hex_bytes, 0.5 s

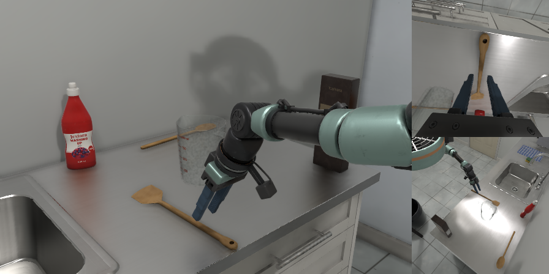R 0 414 697, -32 89 34, -73 0 -68, 32. Camera 464, 0 35 94, 100 0 0

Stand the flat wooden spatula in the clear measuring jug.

8067FF9BE7F37F0807A35
